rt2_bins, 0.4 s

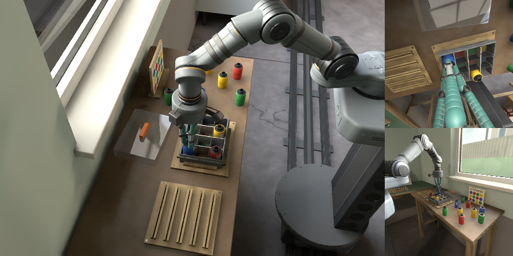R 604 243 103, 1 0 -100, 49 -87 0, 18. Base. Camera 473 953 1046, 11 -63 -77, -98 -18 1

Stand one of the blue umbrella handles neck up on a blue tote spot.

0 129 129 118 127 128 128 189 128 128 128
